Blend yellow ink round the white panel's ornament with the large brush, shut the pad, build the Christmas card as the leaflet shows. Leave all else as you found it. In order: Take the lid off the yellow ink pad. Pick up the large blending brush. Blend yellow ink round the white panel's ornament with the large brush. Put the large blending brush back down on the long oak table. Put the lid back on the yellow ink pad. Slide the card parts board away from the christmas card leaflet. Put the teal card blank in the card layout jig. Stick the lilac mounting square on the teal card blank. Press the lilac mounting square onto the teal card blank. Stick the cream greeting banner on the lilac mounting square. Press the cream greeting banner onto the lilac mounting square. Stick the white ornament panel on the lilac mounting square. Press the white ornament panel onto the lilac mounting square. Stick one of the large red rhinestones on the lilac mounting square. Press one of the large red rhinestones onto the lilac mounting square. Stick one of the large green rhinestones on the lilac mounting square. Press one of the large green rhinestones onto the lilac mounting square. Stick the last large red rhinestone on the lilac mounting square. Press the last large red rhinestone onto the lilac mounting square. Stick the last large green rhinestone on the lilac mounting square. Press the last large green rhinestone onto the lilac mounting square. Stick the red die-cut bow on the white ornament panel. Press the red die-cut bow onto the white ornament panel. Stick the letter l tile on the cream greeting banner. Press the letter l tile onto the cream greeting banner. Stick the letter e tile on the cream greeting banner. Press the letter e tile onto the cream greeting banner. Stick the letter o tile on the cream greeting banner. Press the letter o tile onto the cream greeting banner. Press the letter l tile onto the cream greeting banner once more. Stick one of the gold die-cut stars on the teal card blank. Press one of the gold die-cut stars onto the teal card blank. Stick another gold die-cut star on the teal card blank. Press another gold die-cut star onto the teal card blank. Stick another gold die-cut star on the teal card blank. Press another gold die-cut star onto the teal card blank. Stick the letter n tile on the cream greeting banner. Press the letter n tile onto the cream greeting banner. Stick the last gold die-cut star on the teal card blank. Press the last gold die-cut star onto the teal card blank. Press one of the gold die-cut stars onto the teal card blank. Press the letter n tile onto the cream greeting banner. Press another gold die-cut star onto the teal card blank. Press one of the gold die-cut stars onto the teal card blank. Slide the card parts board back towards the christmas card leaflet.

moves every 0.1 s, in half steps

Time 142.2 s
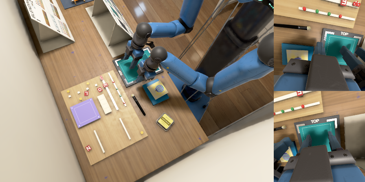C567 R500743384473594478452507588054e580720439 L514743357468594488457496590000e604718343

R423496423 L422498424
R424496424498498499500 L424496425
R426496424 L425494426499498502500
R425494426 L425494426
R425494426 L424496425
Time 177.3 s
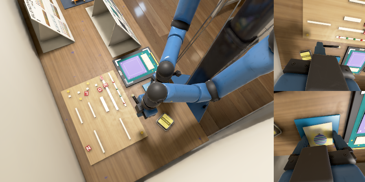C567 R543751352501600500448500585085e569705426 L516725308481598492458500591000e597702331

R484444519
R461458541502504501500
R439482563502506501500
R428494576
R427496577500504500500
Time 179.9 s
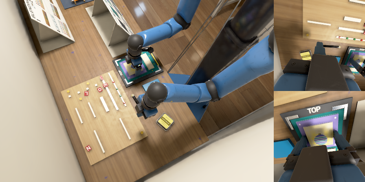C567 R509751386501600500455500589091e571706433 L516725308481598492458500591000e597702331

hold
hold
R500490500
R500480500500500500469
R500484500
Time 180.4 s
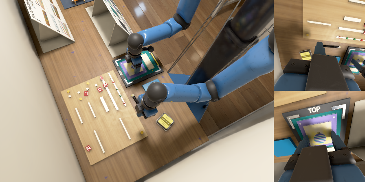C567 R509749386501600500455500589070e571706433 L516725308481598492458500591000e597702331

hold
hold
R500502500
R502510501
R502518501
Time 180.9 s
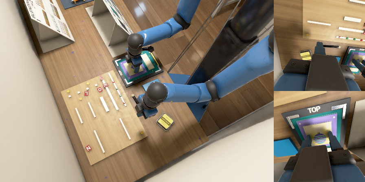C567 R509750386501600501455500589060e571706433 L516725308481598492458500591000e597702331

R500514500
hold
hold
hold
R492482494500498500461
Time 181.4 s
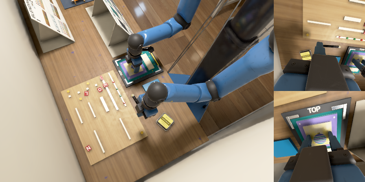C567 R509750386501600500455500589060e571706433 L516725308481598492458500591000e597702331

R480456483500494500500
R454460459500488500500
R431480441500482500500
R422492433500478500500
R423492432499478502500
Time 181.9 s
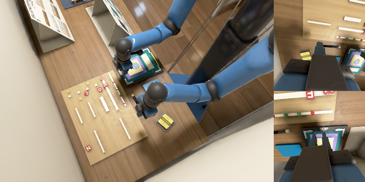C567 R493743371501600500442500581021e556704421 L516725308481598491458500591000e597702331

R431492441499480502500
R444494451499482502500
R459494466499488502500
R473496477499492502500
R486498488
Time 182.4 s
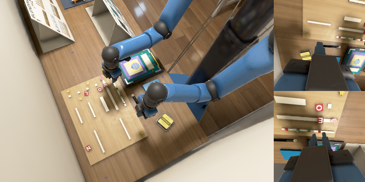C567 R481742361500600500432500573021e543698411 L516725308481598492458500591000e597702331

hold
hold
hold
hold
R500528500
R500552500499502497500
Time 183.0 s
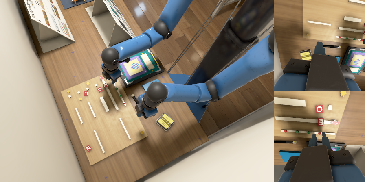C567 R481746361500600500432500573021e543698410 L516725308481598492458500591000e597702331

R500544500
R500526500
R500516500
R502510501
hold
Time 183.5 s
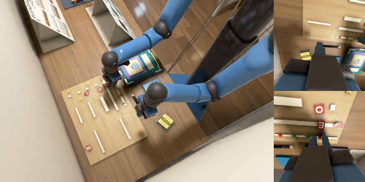C567 R481752361501600500433501574021e543698411 L516725308481598492458500591000e597702331

hold
R500498500500500500487
hold
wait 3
R500500500
R500500500499500502497
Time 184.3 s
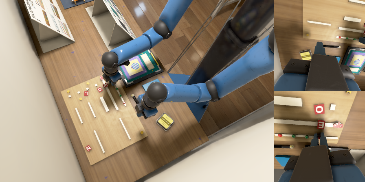C567 R481752361501600500433501574011e543698411 L516725308481598492458500591000e597702331

hold
hold
R504470500
R514444503500496500500
R545454514500484500500
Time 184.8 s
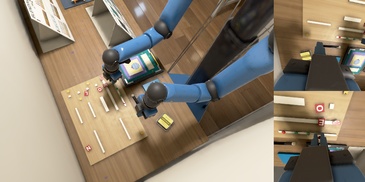C567 R482746361500600499432500573011e544699411 L516725308481598492458500591000e597702331

R576476523501474498500
R582488524501472498500
R572492521500476500500
R553496516500482500500
R533498510501488498500
